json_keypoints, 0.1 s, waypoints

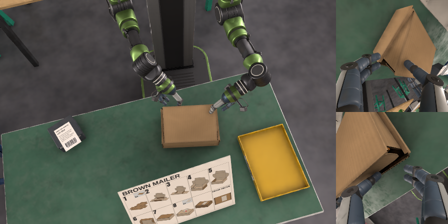R 462 -64 893, 28 18 -94, -56 -76 -31, 49, tips 0 -33 145, 12 33 147, -12 33 146. L 527 125 923, 11 -45 -88, 39 -80 46, 51, tips 0 35 145, 12 -33 147, -12 -33 146. Base. Camera 1022 -95 2210, -37 0 -93, 12 99 -4
{"right": {"points": [428.1, -85.4, 1005.7, 481.5, -37.9, 903.4, 442.7, -90.4, 881.9], "thumb": [0.0, -32.6, 145.2], "index": [11.5, 33.2, 146.6], "middle": [-11.5, 33.3, 146.2]}, "left": {"points": [513.6, 178.9, 1029.1, 540.8, 96.4, 939.2, 512.9, 152.9, 906.7], "thumb": [0.0, 35.2, 145.4], "index": [11.5, -32.8, 146.6], "middle": [-11.5, -32.9, 146.5]}, "base": [0.0, 0.0, 0.000]}

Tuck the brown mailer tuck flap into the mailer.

{"right": {"points": [426.7, -85.0, 1003.2, 481.7, -36.5, 901.7, 441.5, -90.7, 879.0], "thumb": [0.0, -34.4, 145.6], "index": [11.5, 32.9, 146.5], "middle": [-11.5, 33.6, 146.9]}, "left": {"points": [511.5, 178.7, 1024.9, 537.4, 96.6, 934.4, 511.4, 152.0, 902.9], "thumb": [0.0, 33.7, 145.3], "index": [11.5, -32.9, 146.5], "middle": [-11.5, -31.8, 146.8]}, "base": [0.0, -0.1, 0.000]}
